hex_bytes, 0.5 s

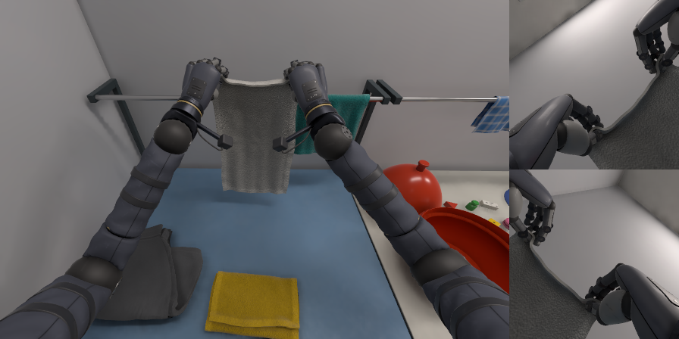R 91 201 567, -10 22 97, -30 -94 18, 0, tips 16 41 124, 22 53 126, 5 51 125, -13 47 122, -27 49 109. L -87 201 576, 17 23 96, -31 94 -17, 0, tips 16 -43 123, 24 -55 125, 5 -53 124, -12 -49 121, -28 -50 109. Base. Head 0 42. Camera 1493, 0 67 74, 100 0 0

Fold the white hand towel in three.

8925C29E88FE84B800FFF80080080080080080080080080080080080080080080085AA309BF70C84180EFE7800800800800800800800800800800800800800800800800800800800800
